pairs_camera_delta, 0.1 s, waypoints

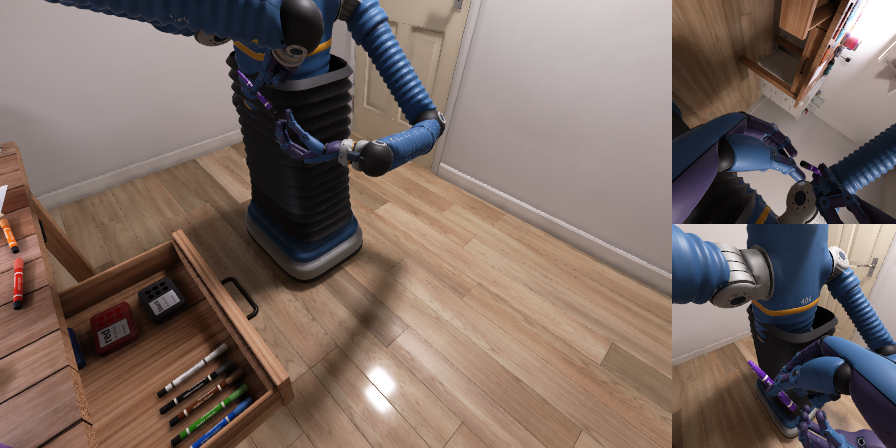R -182 -310 727, -65 42 63, 30 -62 72, 0, tips 17 36 144, 15 55 142, 6 36 73, -9 36 57. L -119 -247 760, -68 -69 -27, 71 -50 -49, 20, tips 15 -24 145, 23 -59 142, 6 -59 142, -10 -60 137. Camera 583, 0 -73 -68

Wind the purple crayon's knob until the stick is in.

R: position x=+0 y=+0 z=+0 thumb thumb_x=+0 thumb_y=+13 thumb_z=-1 index index_x=+1 index_y=-12 index_z=-4 middle middle_x=+0 middle_y=+0 middle_z=-1 ring ring_x=+0 ring_y=-1 ring_z=+0 | L: position x=-17 y=-12 z=-6 rotation rx=-0.9 ry=+0.2 rz=+1.1 grip=+1 thumb thumb_x=+0 thumb_y=+1 thumb_z=+0 index index_x=+0 index_y=+1 index_z=+0 middle middle_x=+0 middle_y=+0 middle_z=+0
